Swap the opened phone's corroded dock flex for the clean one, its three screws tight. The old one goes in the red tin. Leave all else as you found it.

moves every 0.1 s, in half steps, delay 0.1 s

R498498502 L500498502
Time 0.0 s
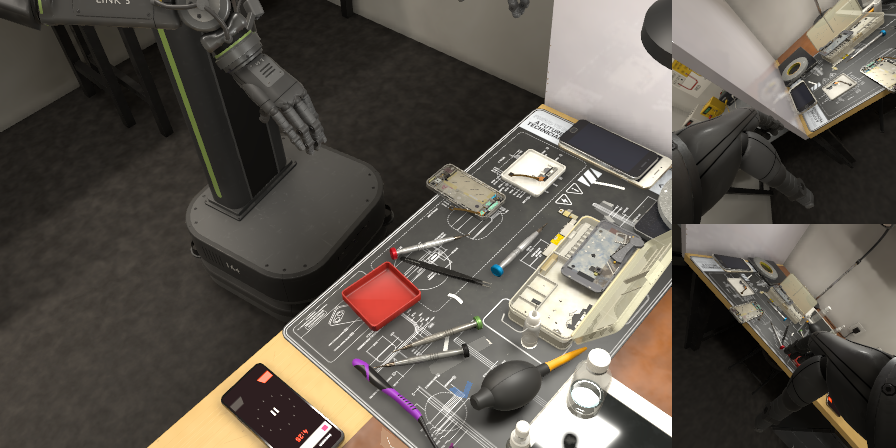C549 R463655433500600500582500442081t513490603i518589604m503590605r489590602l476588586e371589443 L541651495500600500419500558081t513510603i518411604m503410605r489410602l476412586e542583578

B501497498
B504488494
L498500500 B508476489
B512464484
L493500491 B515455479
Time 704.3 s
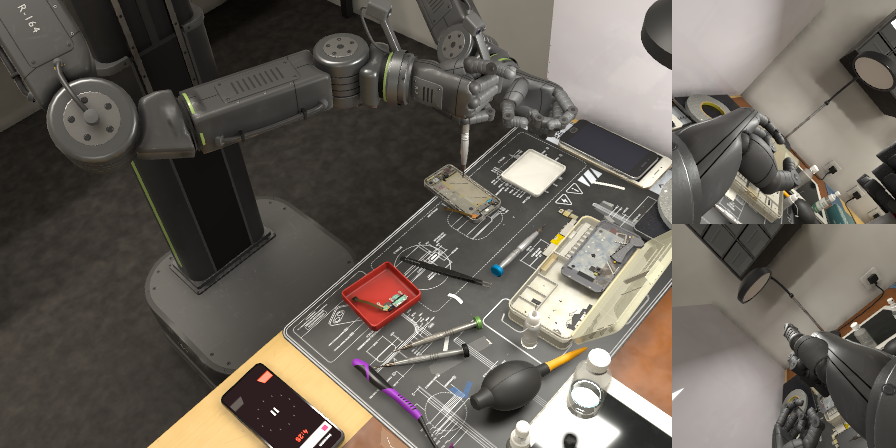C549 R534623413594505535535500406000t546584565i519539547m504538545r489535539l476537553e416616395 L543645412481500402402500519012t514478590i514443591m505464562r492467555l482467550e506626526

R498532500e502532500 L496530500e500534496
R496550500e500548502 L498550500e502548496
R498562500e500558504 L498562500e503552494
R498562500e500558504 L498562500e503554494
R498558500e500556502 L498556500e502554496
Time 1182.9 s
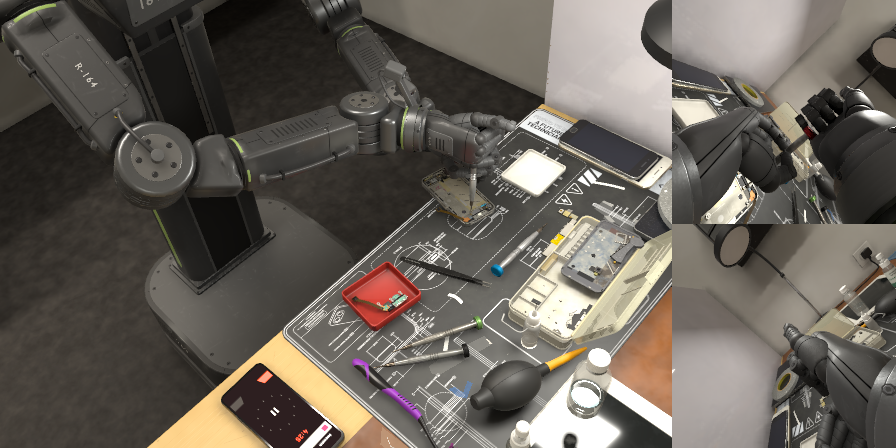C549 R539650423594500535535500406000t546584566i519539547m504537544r490535539l476538555e424637400 L526670416496499400400500504000t514471590i516455592m506462553r491464547l482465543e475663528

L500500498502536500500
Rl500500499 L500500500502526500500
hold
L498500500500506500500
hold
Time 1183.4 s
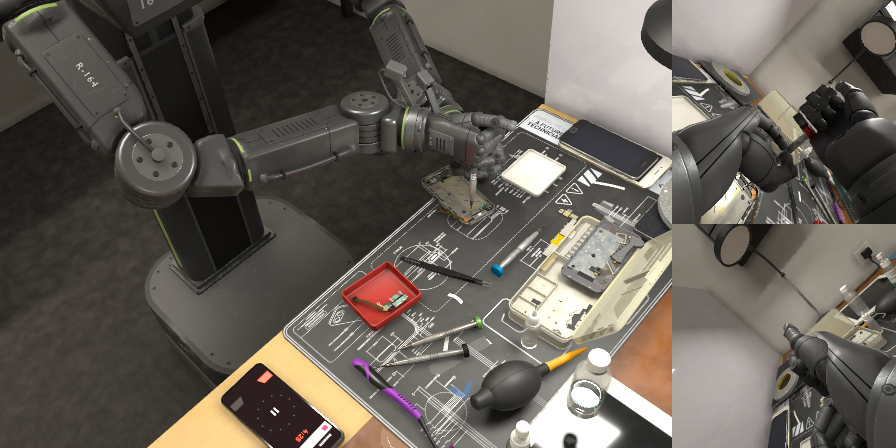C549 R539650424594500535535500406000t546584566i519539547m504537544r490535539l476538554e424637400 L526670416476500403403500524000t515471590i516455592m506462553r491464547l482465543e492656533

hold
hold
hold
hold
R498498500
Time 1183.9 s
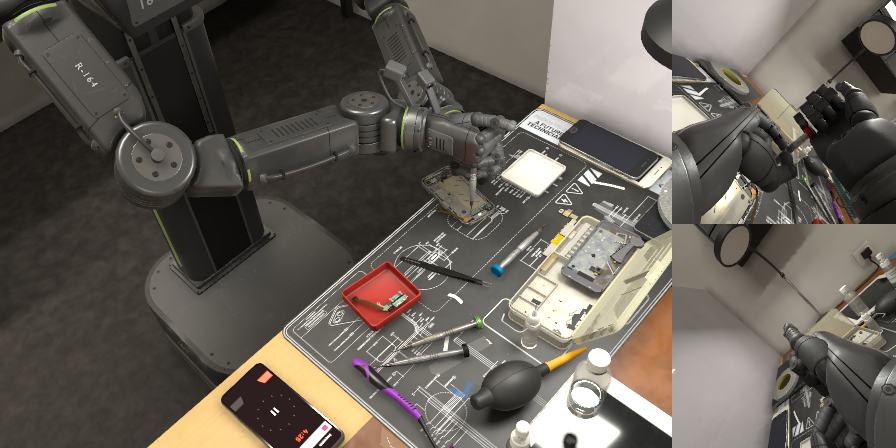C549 R539650423594500535535500406000t546584566i519539547m504537544r490535539l476538554e424637400 L526670416476500403403500524000t515471590i516455592m506462553r491464547l482465543e494655533

L498498498500508500500
L498498496500520500500
L498498496500534500500
L500500498500540500500
L500500500500544500500
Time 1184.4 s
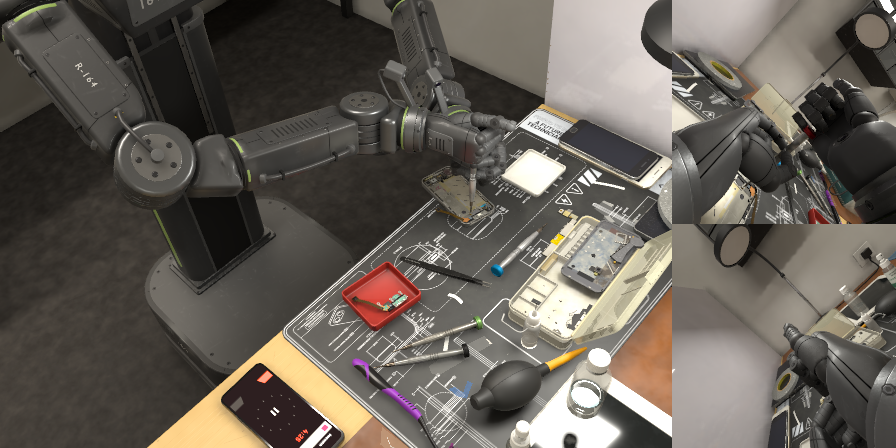C549 R539650423594500535535500406000t546584566i519539547m504537544r490535539l476538554e424637400 L525670416461499408408500539000t515470589i516455591m506462553r491464547l482465543e508646533

Rl500500499 L500500500502544500500
L500500500502536500500
L500498502502522498500
hold
hold
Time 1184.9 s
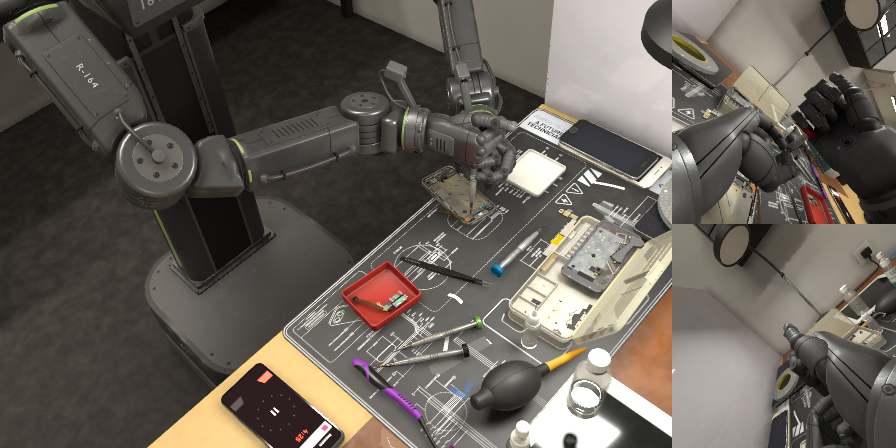C549 R539651423594500535535500406000t546584566i519539547m504537544r490535539l476538554e424637400 L525670416442500419419500558000t515470590i516455592m506462553r491464547l482465543e520635528

L496498500500502500500
hold
hold
hold
R498494500 L498494498
R498490500 L498490498
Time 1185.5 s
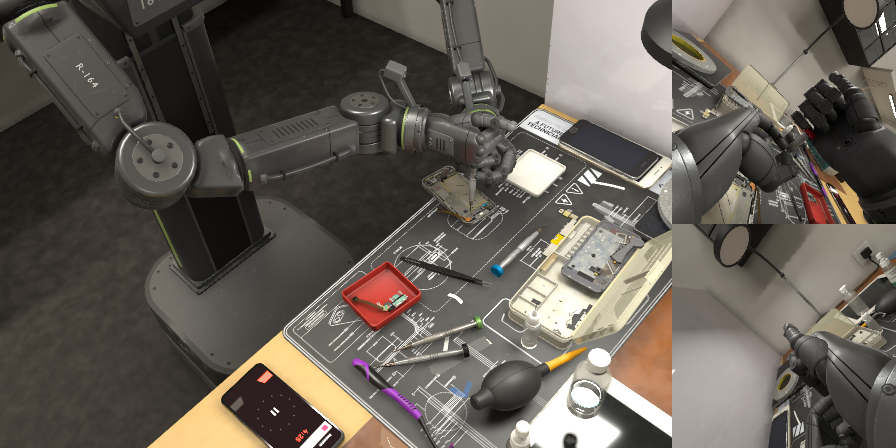C549 R539650423594500535535500406000t546584566i519539547m504537544r490535539l476538554e424637400 L525670417441500419419500559000t515470590i516455592m506462553r491464547l482465543e520634527

R498490500 L498490500
hold
hold
hold
Lt500496499i501506497
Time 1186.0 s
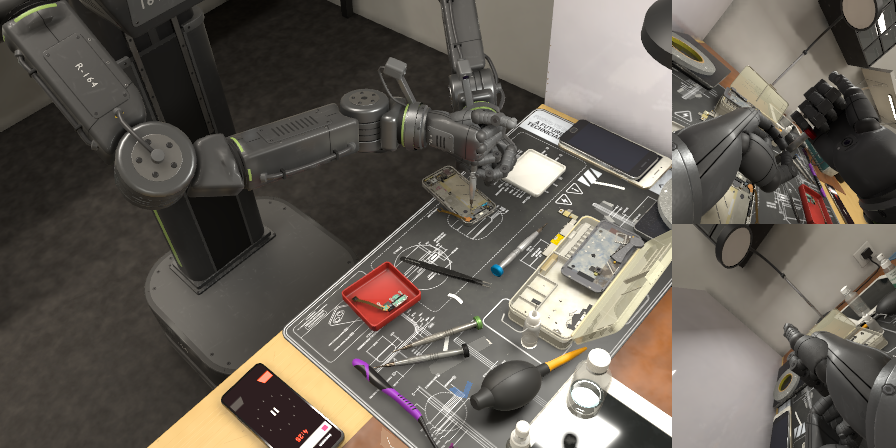C549 R539649424594500535535500406000t546584566i519539547m504537544r490535539l476538554e424637400 L525669417441500419419500559000t515470590i516455592m506462553r491464547l482465543e520634528

Lt500499500i500502499
Lt500501500i500499500
hold
Lt500502500i500498500
Lt500503500i500497500
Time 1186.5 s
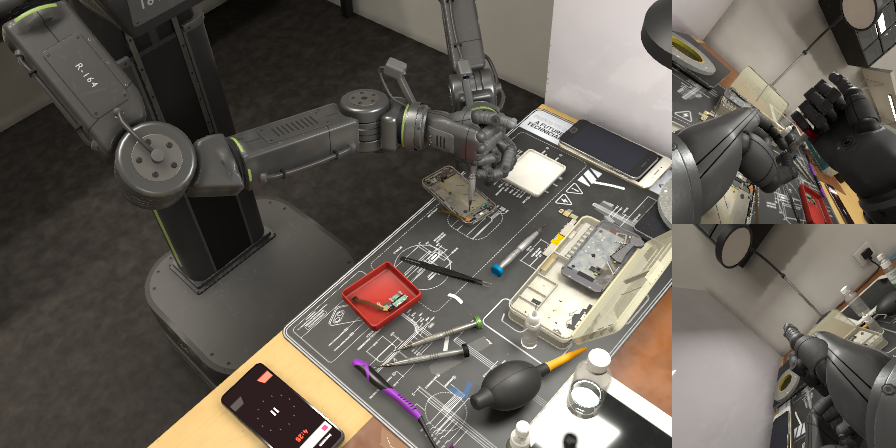C549 R539649423594500535535500406000t546584566i519539547m504537544r490535539l476538554e424637400 L525669417441500419419500559001t515472590i516454592m506462553r491464547l482465543e520634528

Lt500506500i499492500m500500501r500501501l500500501
Lt500508500i499490499m500501505l500501503
Lt500505501i499492500r500502505
Lt499501500m500500505r500501504l501501505
Lm500500505l500500503
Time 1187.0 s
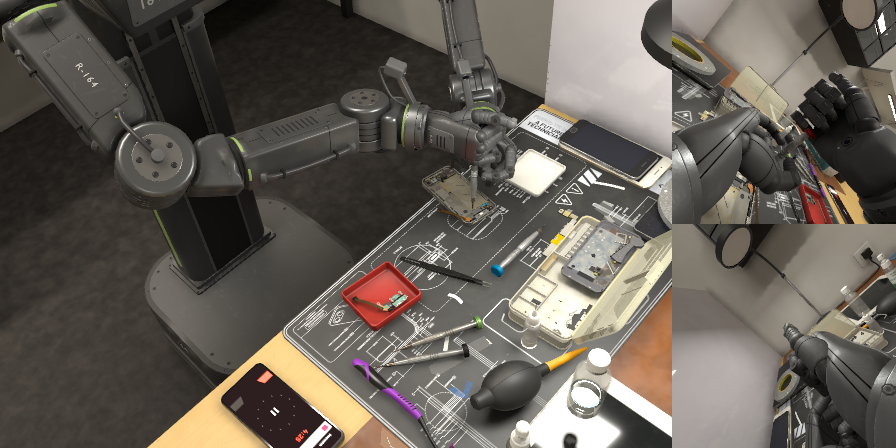C549 R539649423594500535535500406000t546584566i519539547m504537544r490535539l476538554e424637400 L525669416441500419419500559013t515479590i515444591m506463556r491465549l482466545e520634528

Lt500499500r500500502
Lm500501503r500500502l500500501
hold
L498498502500498500500r500500502
L501498512500490500500r500500502l501500501
L506496521500480500500
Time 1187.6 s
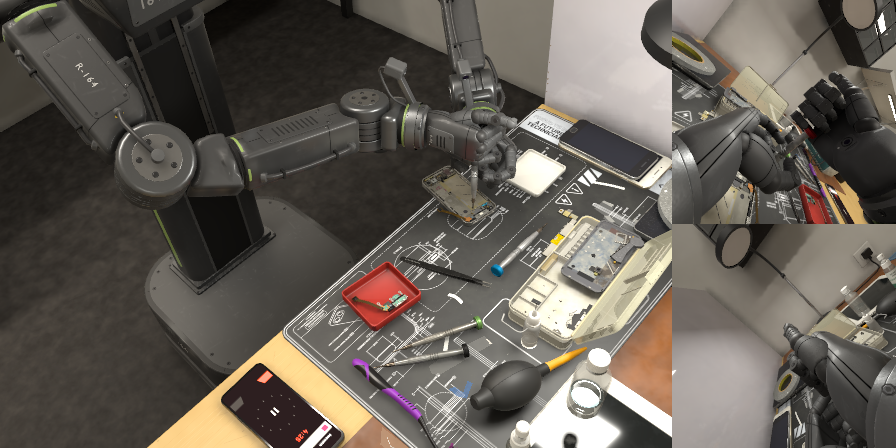C549 R539649423594500535535500406000t546584566i519539547m504537544r490535539l476538554e424637400 L525669417441500419419500559012t514478591i514443592m506464562r492466553l482467549e520634528

L515496526500474500500
L523498522500472500500r500500501l500501501
L535498508500470500500
L544498495500470500500
L547500485500470500500
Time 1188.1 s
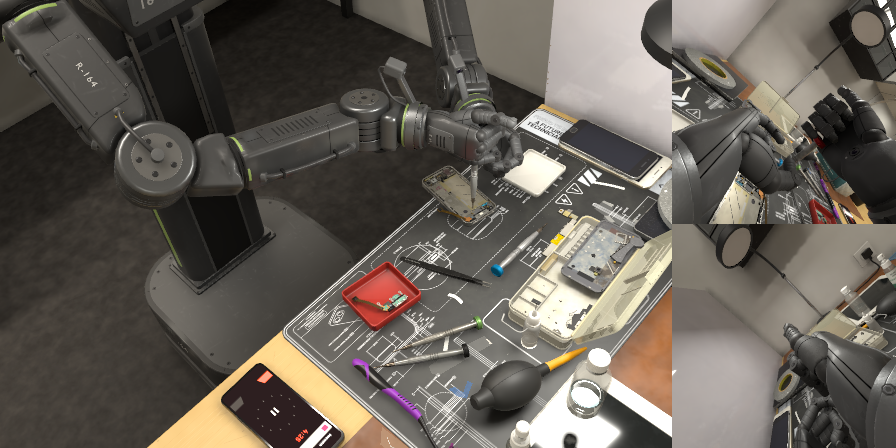C549 R539649424594500535535500406000t546584566i519539547m504537544r490535539l476538554e424637400 L530669420456500410410500544012t514478591i514443592m506464562r492466555l482467550e515639535

L542500477500470500500
L527498469500470500500
L510500461500472500500e431564458
L497502452500480500500
L488504449500488500500
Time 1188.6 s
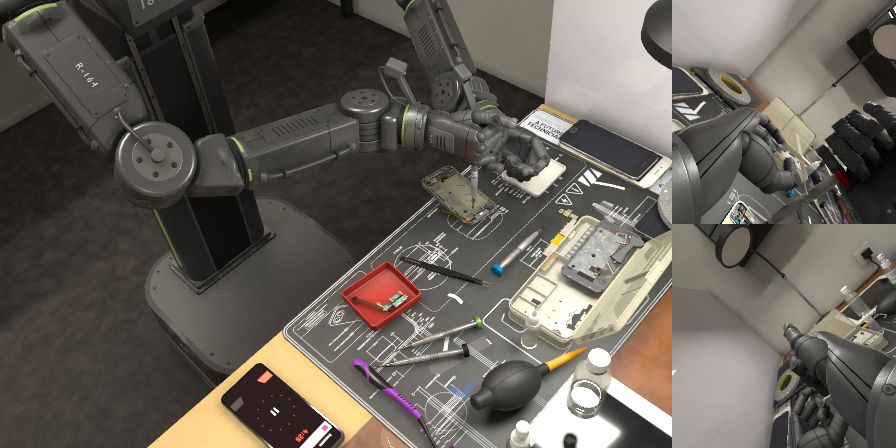C549 R539649424594500535535500406000t546584566i519539547m504537544r490535539l476538554e424637400 L538669415476500403403500524012t514478591i514443592m506464562r492466556l482467550e505649530

L489504461
L492502479
hold
hold
hold
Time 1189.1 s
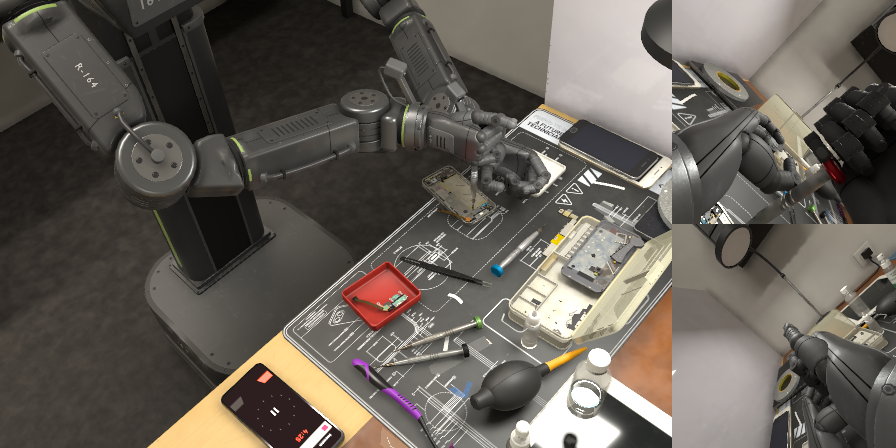C549 R539649423594500535535500406000t546584566i519539547m504537544r490535539l476538554e425637400 L537670408481500402402500519012t514478591i514443592m506464562r492466556l482467550e499654523

hold
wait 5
R500500500500500502500
R502502500
R502504500
hold
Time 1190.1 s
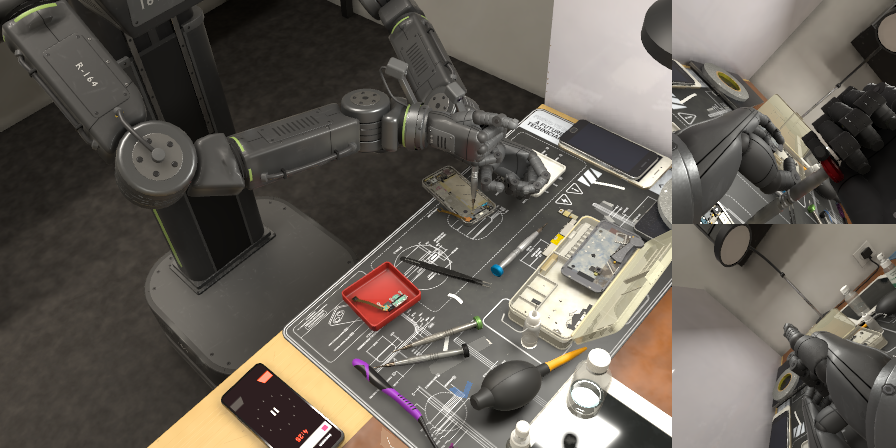C549 R539650423594501535535500406000t546584566i519539547m504537544r490535539l476538554e425637400 L537670408481500402402500519012t514478591i514443592m506464562r492466556l482467550e499654523

hold
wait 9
R496496500
R496496498
hold
R496498498
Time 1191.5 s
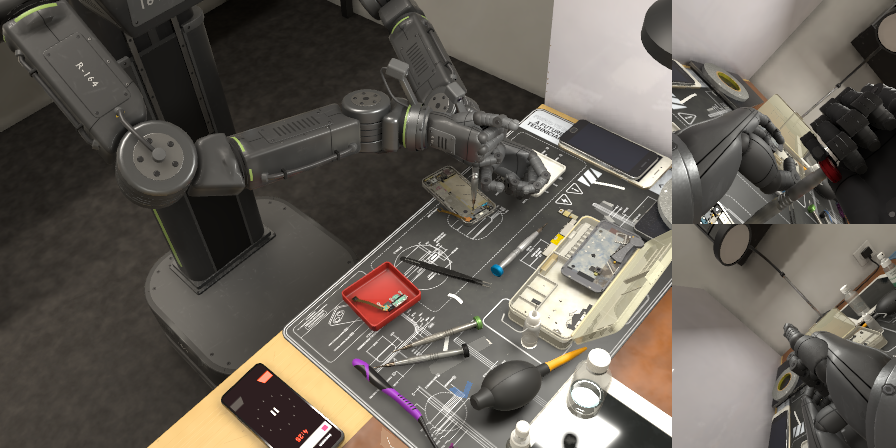C549 R539650423594501535535500406000t546584566i519539547m504537544r490535539l476538554e425637400 L537670408481500402402500519012t514478591i514443592m506464562r492466556l482467550e499654523

R496500500
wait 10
R498498498
hold
hold
hold
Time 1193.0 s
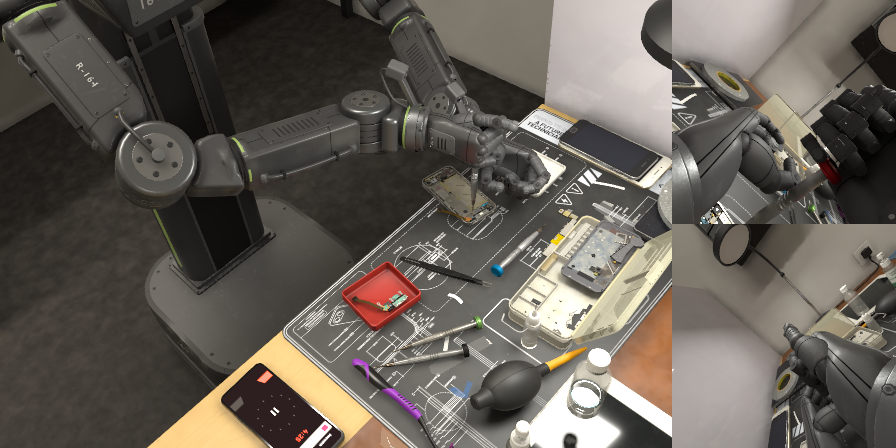C549 R539650423594501535535500406000t546584566i519539547m504537544r490535539l476538554e425637400 L537670408481500402402500519012t514478591i514443592m506464562r492466556l482467550e499654523

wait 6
R496500500
R496502500
hold
hold
R498498500
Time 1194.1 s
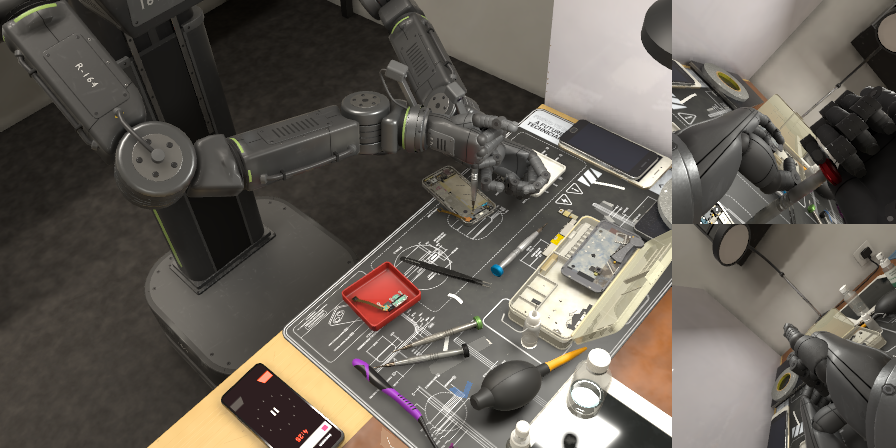C549 R539651423594501535535500406000t546584566i519539547m504537544r490535539l476538554e425637400 L537670408481500402402500519012t514478591i514443592m506464562r492466556l482467550e499654523

R498498500500500500500
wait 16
R498496500
R498494500
hold
hold
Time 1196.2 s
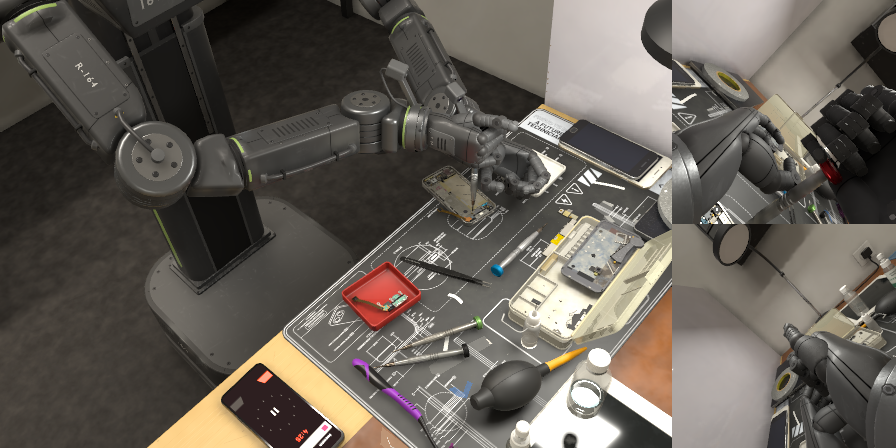C549 R539650423594501535535500406000t546584566i519539547m504537544r490535539l476538554e425637400 L537670408481500402402500519012t514478591i514443592m506464562r492466556l482467550e499654523

hold
R496500500
hold
hold
hold
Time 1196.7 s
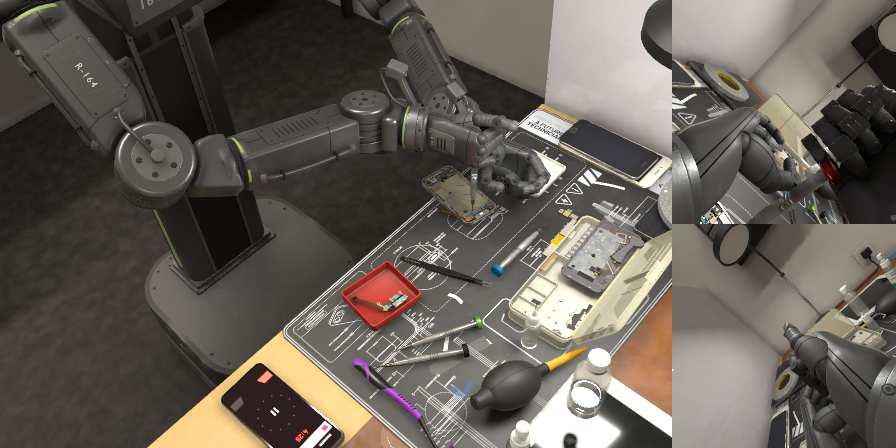C549 R539650423594501535535500406000t546584566i519539547m504537544r490535539l476538554e424637400 L537670408481500402402500519012t514478591i514443592m506464562r492466556l482467550e499654523

R498498500
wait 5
R498500500
R498502500
hold
hold
hold
R498498500
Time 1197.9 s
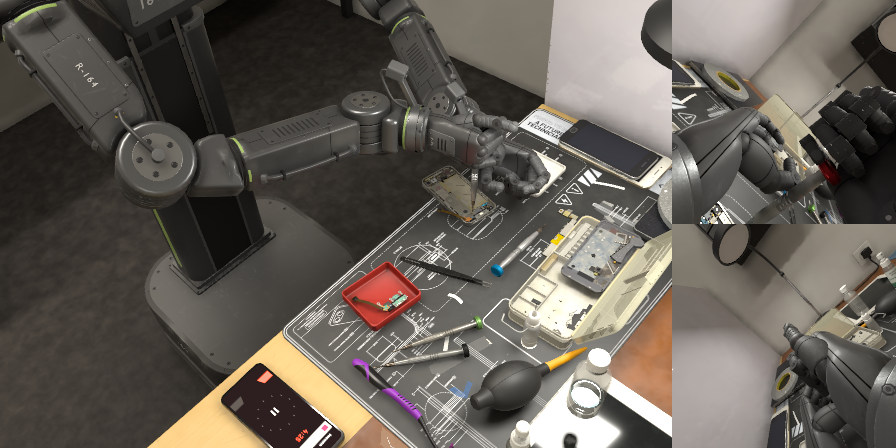C549 R539651423594501535535500406000t546584566i519539547m504537544r490535539l476538554e425637400 L537670408481500402402500519012t514478591i514443592m506464562r492466556l482467550e499654523

hold
hold
hold
hold
hold
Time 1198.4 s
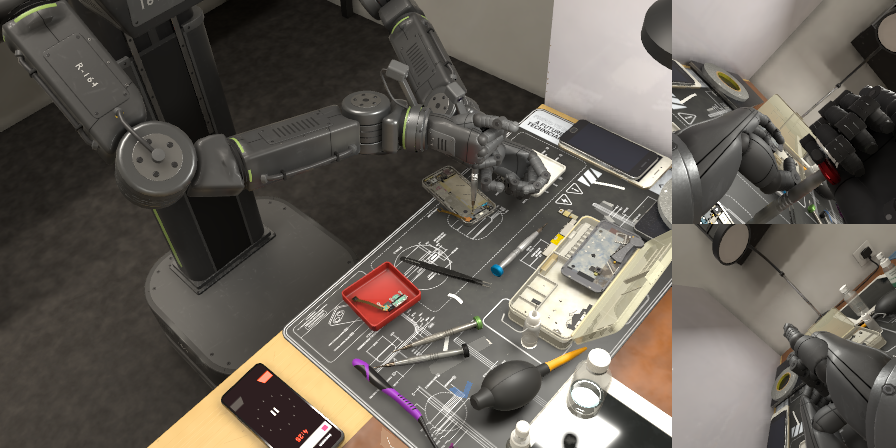C549 R539651423594501535535500406000t546584566i519539547m504537544r490535539l476538554e425637400 L537670408481500402402500519012t514478591i514443592m506464562r492466556l482467550e499654523

hold
hold
L504496520
L511496539
L509496559500492500500
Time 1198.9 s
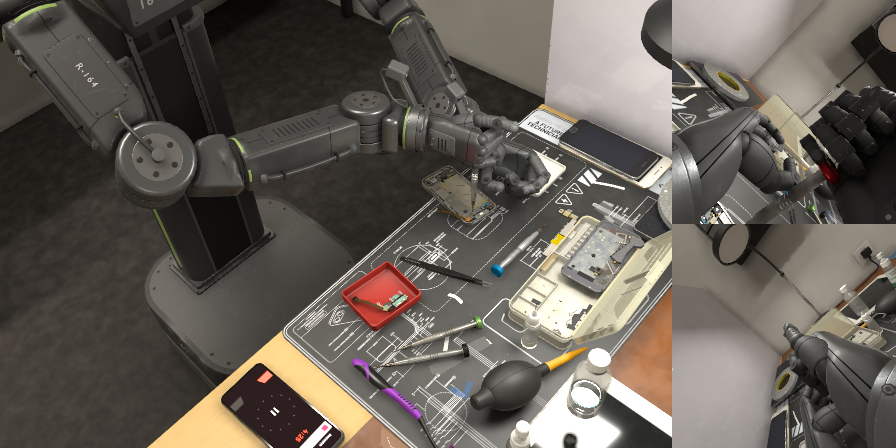C549 R539651423594501535535500406000t546584566i519539547m504537544r490535539l476538554e425637400 L537670408481500402402500519012t514478591i514443592m506464562r492466556l482467550e499654524

L499496564500484500500
L479498559500480500500e432528542
L457498545498478498500
L441498527498476498500
L433498512498476500500
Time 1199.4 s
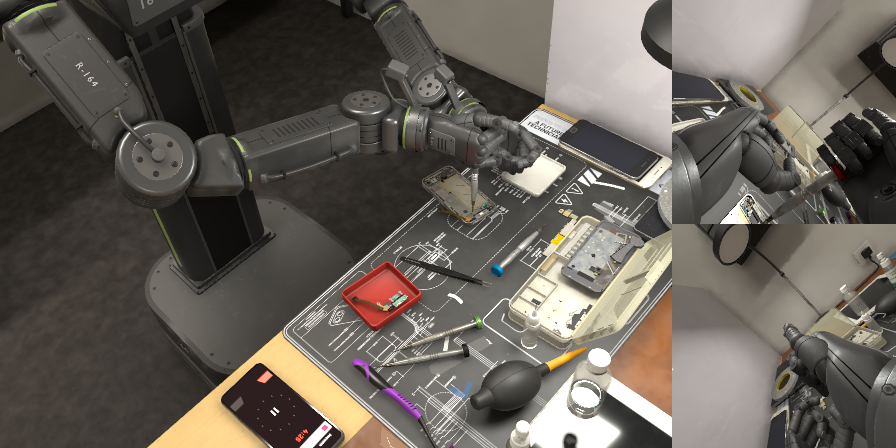C549 R539651423594501535535500406000t546584566i519539547m504537544r490535539l476538554e425637400 L536670420491500400400500509012t514478591i514443592m506464562r492466556l482467550e490657533

L443498496500476500500
L456496483500478500500
L475498475500482500500
L489498471500488500500
R496500500 L497498478
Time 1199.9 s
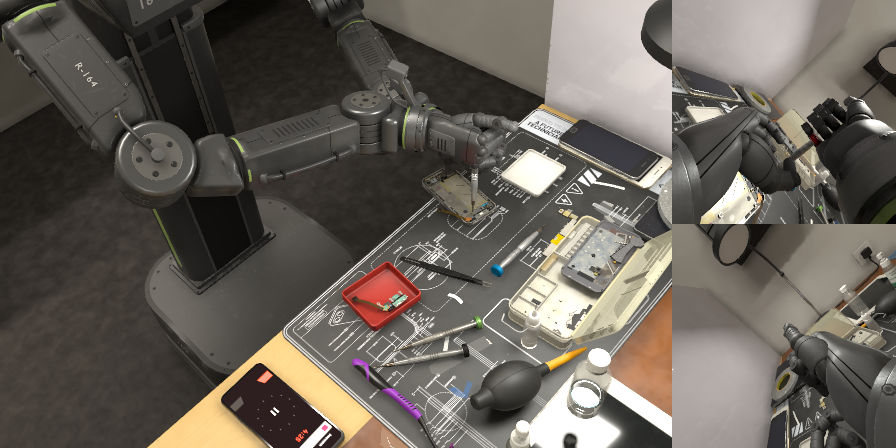C549 R539651423594501535535500406000t546584566i519539547m504537544r490535539l476538554e425637400 L527669420507500400400500493012t514478591i514443592m506464562r492466556l482467550e476662531

L502498486
hold
hold
hold
hold
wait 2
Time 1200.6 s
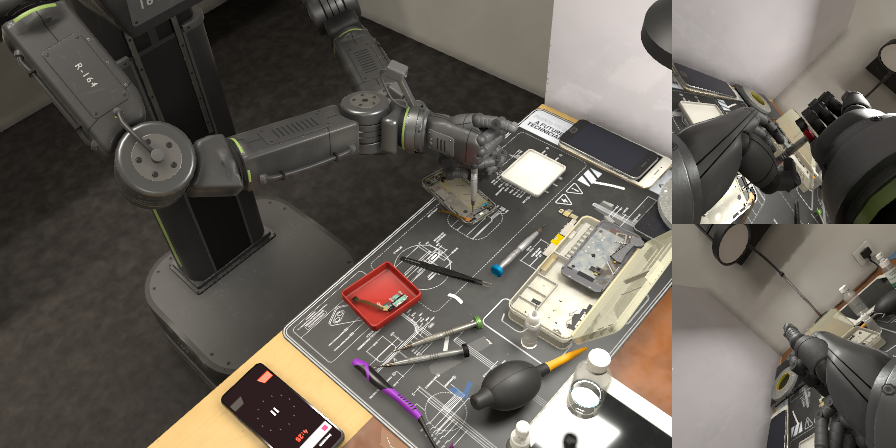C549 R539651423594501535535500406000t546584566i519539547m504537544r490535539l476538554e424637400 L527669417510500401401500490012t514478591i514443592m506464562r492466556l482467550e475663527

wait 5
R498500500
hold
hold
R498500500500500500500
hold
hold
hold
Lt500495500i500505500
hold
Li500505500
Li501505500
Li501505500
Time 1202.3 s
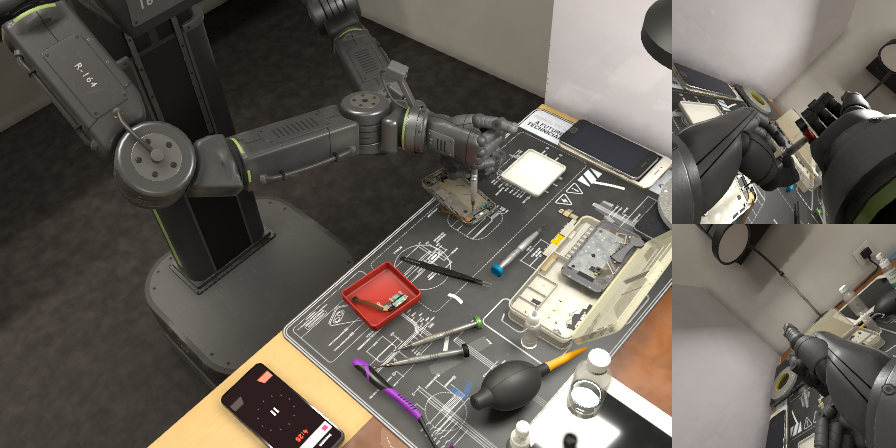C549 R539651423594502535535500406000t546584566i519539547m504537544r490535539l476538554e424637400 L527669417510500401401500490006t515474591i515447592m506464562r492466556l482467550e475663527

Lt500502500i501505500
Lt500503500i501505500
Li500505500
Lt500500499i500501499
Lt500495498i500502498r500500499l500500499
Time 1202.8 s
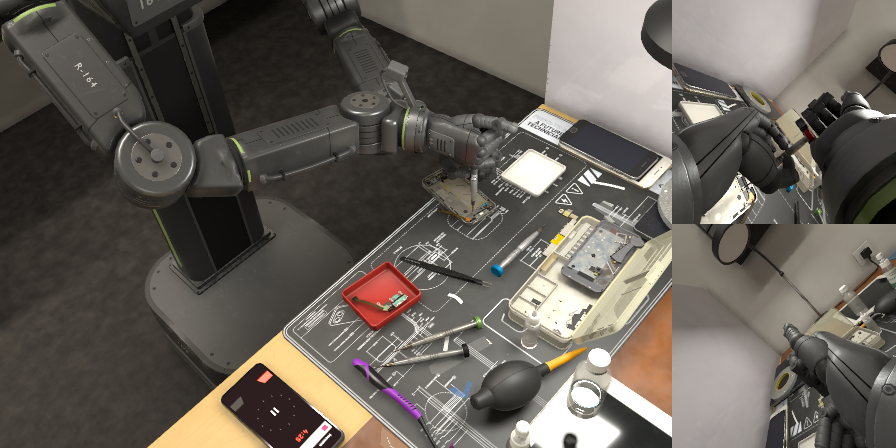C549 R539651423594502535535500406000t546584566i519539547m504537544r490535539l476538554e424637400 L527670417510500401401500490004t514476591i516455592m506464562r492466556l482467550e475663527

Lt501492498i501504497m500500498r500500497l501500498
Lt501492497i501506497m500500497
Ll501499498
Lt501493497i501506497m500500497r500500498l501500498
Lm500500497r500500498
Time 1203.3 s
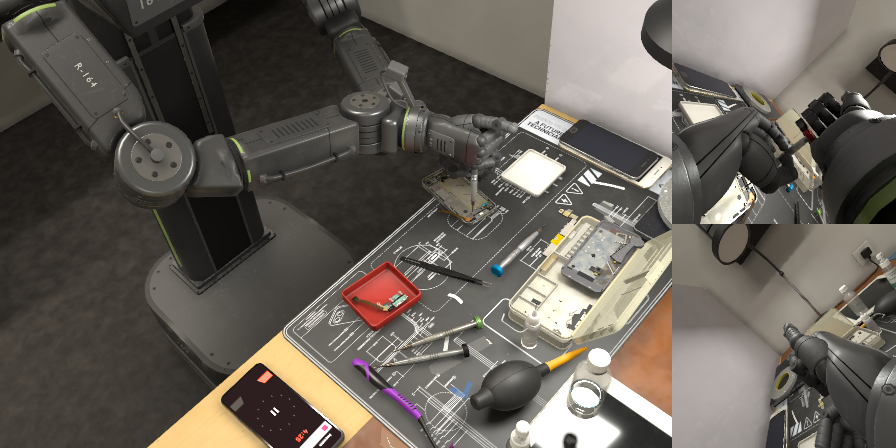C549 R539651423594502535535500406000t546584566i519539547m504537544r490535539l476538554e424637400 L527669417510500401401500490000t515473590i516456591m506464559r492466553l483467548e475663527

Lr500500498l500500498
L498500500m500500497r500500498l500500498
hold
Lm500500497r500500498l500500498
hold
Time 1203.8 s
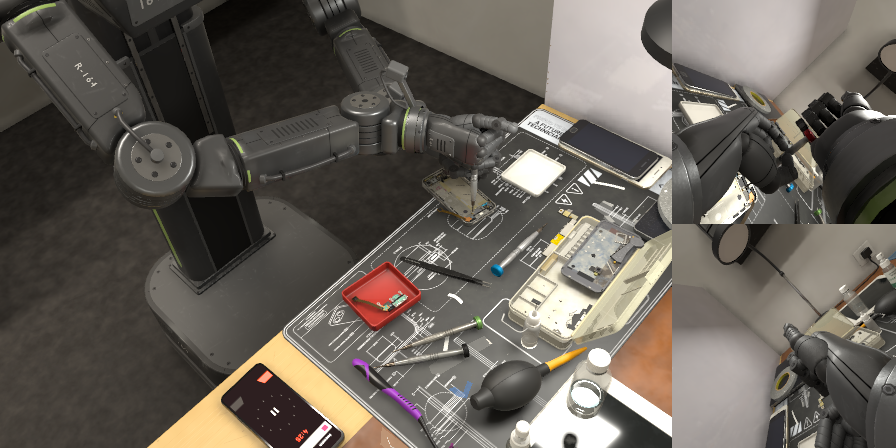C549 R539651423594502535535500406000t546584566i519539547m504537544r490535539l476538554e424637400 L527670417510500401401500490000t515473590i516456591m506464555r492466550l482467545e475663527

L498500498
Lm500499499r500499499l500499499
hold
hold
L498502498
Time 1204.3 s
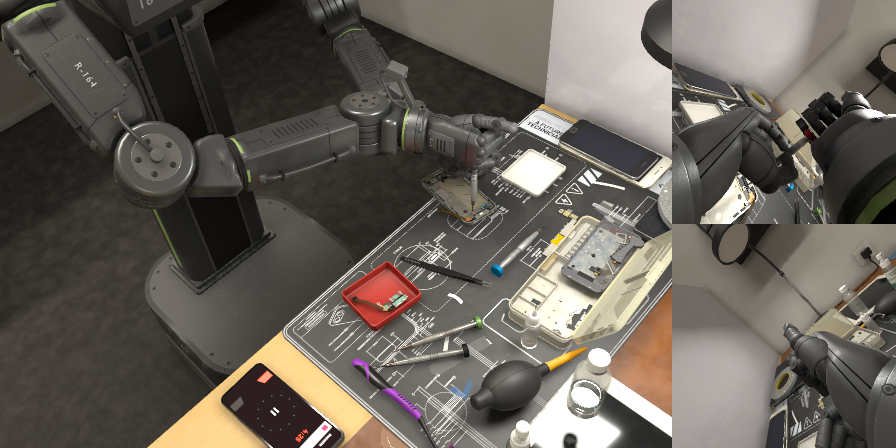C549 R539651423594502535535500406000t546584566i519539547m504537544r490535539l476538554e424637400 L527670417510500401401500490001t515473590i516456591m506463553r492466548l482466544e475663527

Lt500493497r500499499l500499499
hold
hold
hold
hold
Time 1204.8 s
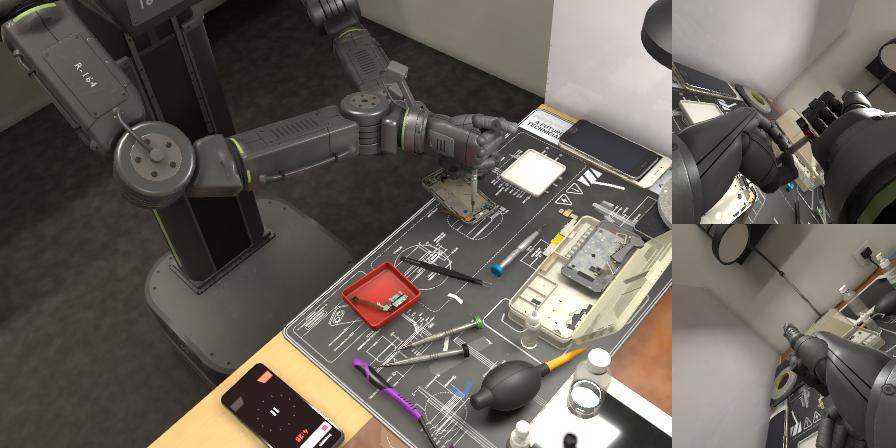C549 R539651423594502535535500406000t546584566i519539547m504537544r490535539l476538554e424637400 L527670417510500401401500490001t515472590i516456591m506463553r492465547l482465543e475663527

hold
hold
hold
hold
hold
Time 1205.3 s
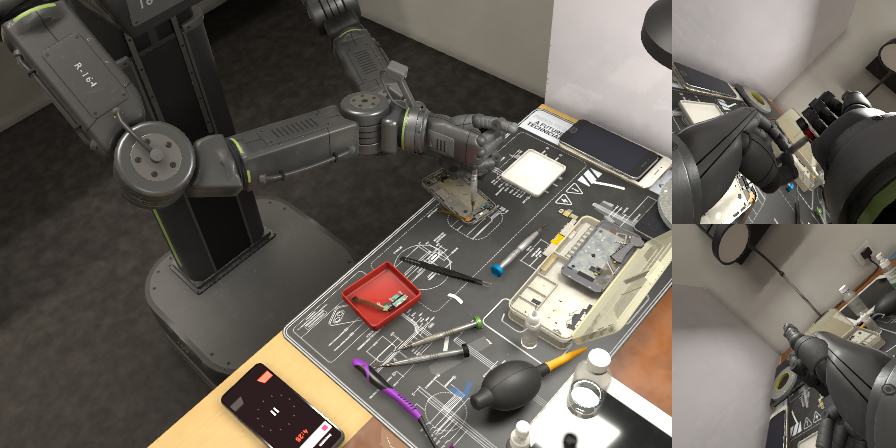C549 R539651423594502535535500406000t546584566i519539547m504537544r490535539l476538554e424637400 L527670417510500401401500490001t515472590i516456591m506463553r492465547l482465543e475663527

hold
L500502500498514500500
L500502498498528500500
L502502498500540500500
R500498502 L502502498500542500500
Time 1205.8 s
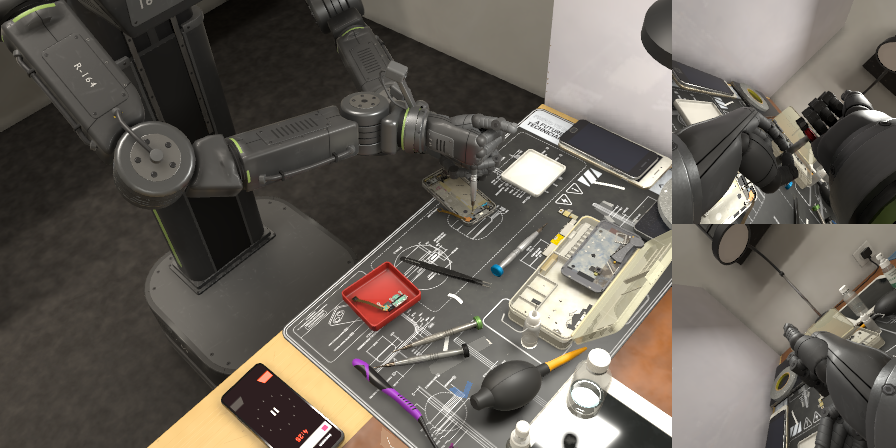C549 R539651423594502535535500406000t546584566i519539547m504537544r490535539l476538554e424637400 L527670416504499400400500496001t515472590i516456591m506463553r492465547l482465543e477662528

L500502500502530500500
hold
hold
hold
hold
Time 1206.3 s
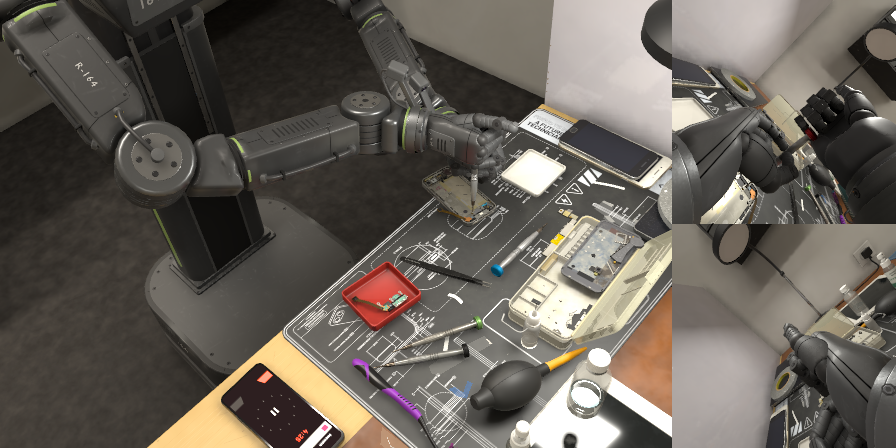C549 R539651423594502535535500406000t546584566i519539547m504537544r490535539l476538554e424637400 L526670416485500401401500515000t516472590i516456591m506463553r492465547l482465543e487659532

hold
hold
hold
hold
L498500498500516500500
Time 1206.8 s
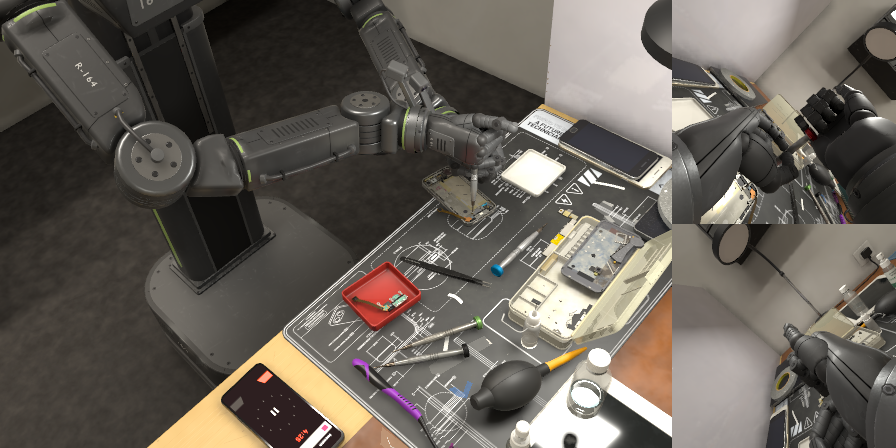C549 R539651423594502535535500406000t546584566i519539547m504537544r490535539l476538554e425637400 L526670416484500401401500516000t516472590i516456591m506463553r492465547l482465543e487658532

L498500496500530500500t498494497i501507496r499499499
L500500496500540500500
L500500500500540500500
Rl500500499 L500502502502530500500
hold
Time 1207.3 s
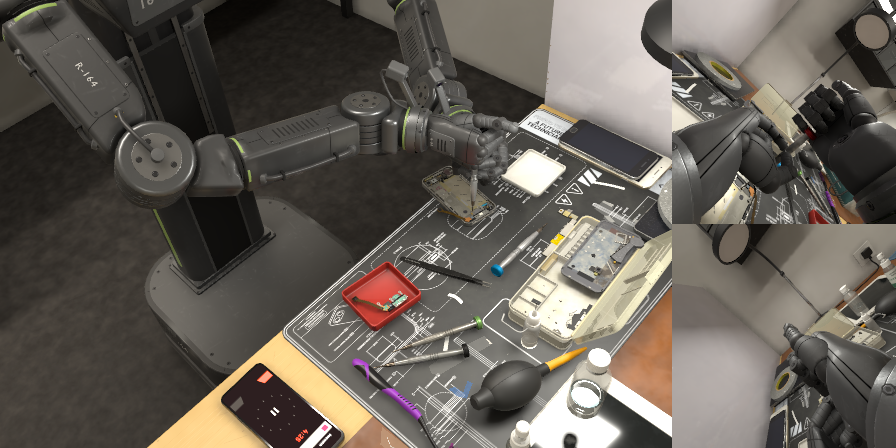C549 R539651423594502535535500406000t546584566i519539547m504537544r490535539l476538554e424637400 L526670416464499407407500536000t515472589i516455591m506463553r491464547l482465543e504648533

hold
hold
hold
hold
hold
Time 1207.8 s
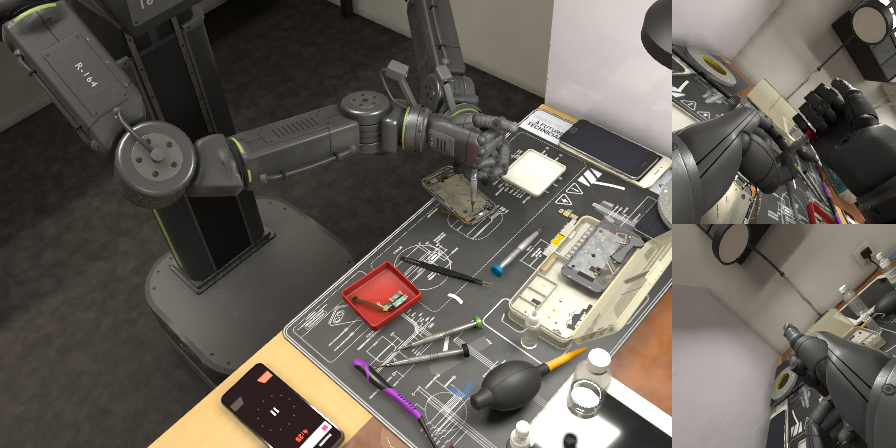C549 R539651423594502535535500406000t546584566i519539547m504537544r490535539l476538554e424637400 L526670416459500409409500541000t514472590i516455592m506463553r491464547l482465543e510644533

hold
hold
hold
hold
Lt500497499i501504497
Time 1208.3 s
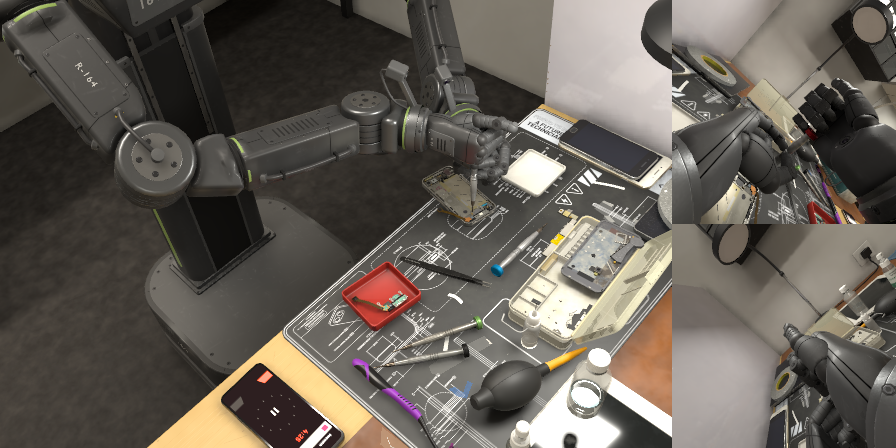C549 R539651423594502535535500406000t546584566i519539547m504537544r490535539l476538554e425637400 L526670416459500409409500541000t514472590i516455592m506463553r491464547l482465543e510644533

Lt500499500i500501500
Lt500501500i500499500
Lt500502500i500498500
Lt500503500i500497500
Lt500504500i500497500
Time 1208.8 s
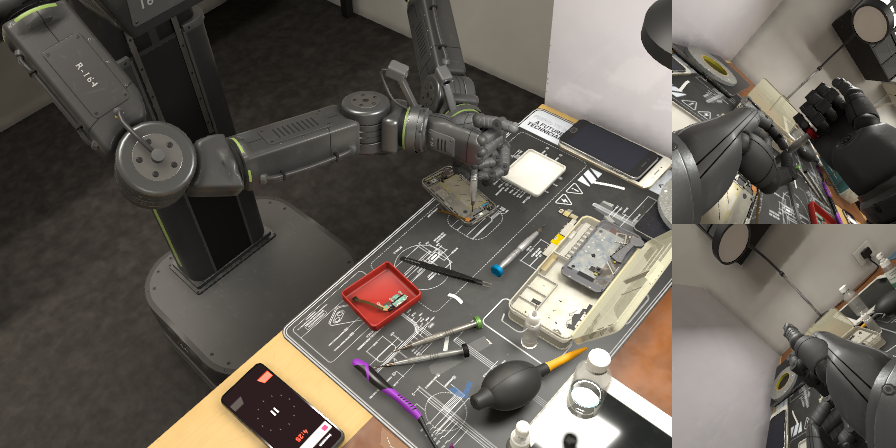C549 R539651423594502535535500406000t546584566i519539547m504537544r490535539l476538554e425637400 L526671416459500409409500541002t514473590i516454592m506463553r491464547l482465543e510644533

Lt499508501i498490500m500501503r500500501l500500501
Lt500505501m500500505r500502505l501502505
Lt500502501m499500506r500501504l500501504
Lm499500505r501503504l501502504
Li500499500m500500505r501502503l501501502
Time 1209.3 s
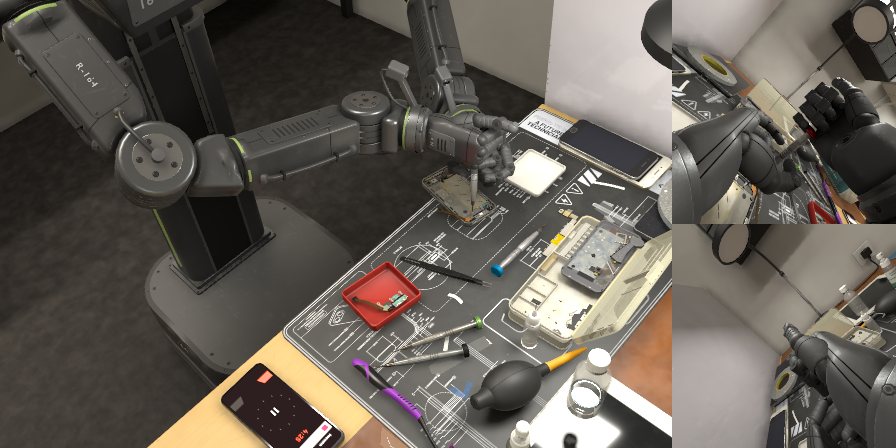C549 R539651423594502535535500406000t546584566i519539547m504537544r490535539l476538554e425637400 L526670416459500409409500541013t514479591i514444592m505463558r491465551l482467546e510644533

Ll501501502
L498498500m500500502r500500502
Ll500500501
R498496500 L499496506500498500500l500500501
R496492500 L502490518500494500500r500500501
R496490500 L507488527500488500500l500500501
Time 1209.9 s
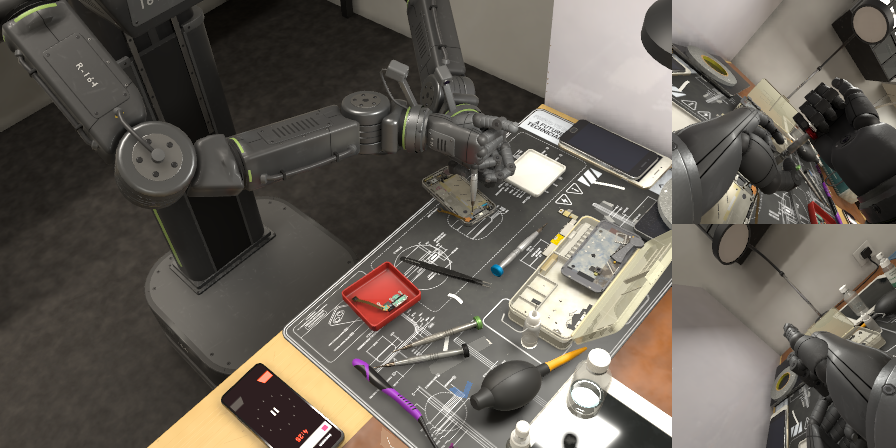C549 R539651423594502535535500406000t546584566i519539547m504537544r490535539l476538554e425637400 L526670417460500408408500540013t514478591i514443592m505463562r492467554l482468549e509644534

L515490526500486500500r500499501
L526494519498484500500
L541498505498484500500
L549498492500484500500
L550498480500486500500
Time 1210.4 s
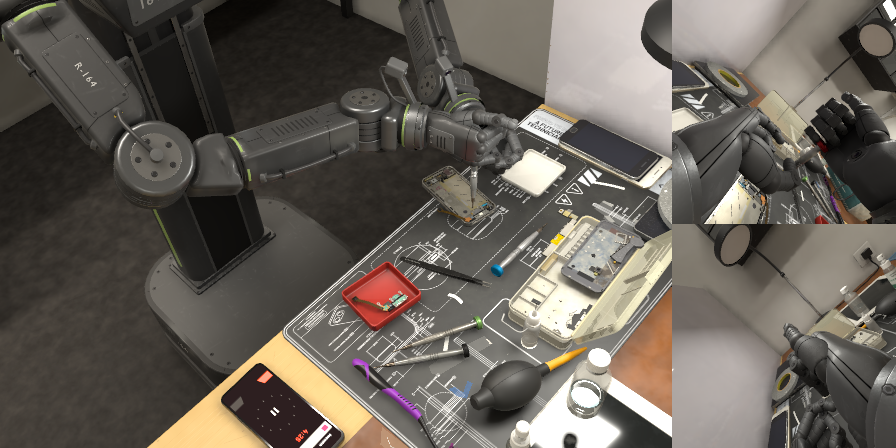C549 R539650423594502535535500406000t546584566i519539547m504537544r490535539l476538554e424637400 L531669421469500405405500531013t514478591i514443592m505463562r492466555l482468550e506646537

R498498500 L539498471500484498500
L524498461500484498500
L504500451500486500500
L492504445
L486504451
